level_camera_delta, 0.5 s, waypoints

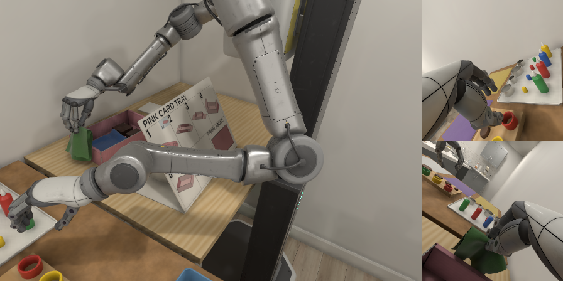R -411 498 799, -20 91 -35, -44 -41 -80, 0, tips 17 42 135, 26 55 136, 7 55 137, -11 51 132. L -313 480 400, -41 91 -6, 89 42 15, 44, tips 14 -21 134, 25 -81 135, 7 -81 135, -11 -82 132. Base. Camera 630, 4 54 84, 100 -7 0

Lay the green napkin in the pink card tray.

R522520531497500502500t503525490i495486494m499489494r500500500 L500500500500500500501t500500500m500500500r500500500 B500500500
